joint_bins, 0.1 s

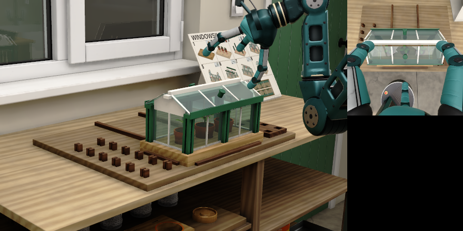R joints -27 30 138 57 -106 132, 401 308 1165, 41 50 -76, 43 -85 -32, 140, tips 0 -78 152, 68 39 152, -68 39 152. Torso joints 712. Base. Camera -995 363 1380, 97 6 -25, 7 -100 3

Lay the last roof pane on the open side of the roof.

done
